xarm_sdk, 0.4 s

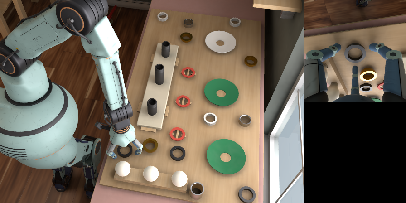R -111 -366 33, 0 0 -100, 82 -58 0, 79, tips 0 -48 147, 41 24 147, -41 24 147. Base. Camera -686 -619 1187, 57 14 -81, 23 -97 -1
arm.set_servo_cartesian([-111.0, -366.0, 32.8, 179.9, 0.3, 54.8])
arm.set_gripper_position(474)
arm.move_thumb(0.0, -47.7, 146.7)
arm.move_index(41.3, 23.5, 147.0)
arm.move_middle(-41.2, 23.5, 147.0)
base.move(0.0, 0.0, 0.0)

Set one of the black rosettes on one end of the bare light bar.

arm.set_servo_cartesian([-111.0, -365.9, 30.5, 179.9, 0.3, 54.7])
arm.set_gripper_position(477)
arm.move_thumb(0.0, -48.0, 146.8)
arm.move_index(41.7, 23.6, 147.1)
arm.move_middle(-41.6, 23.6, 147.0)
base.move(0.0, 0.1, 0.0)
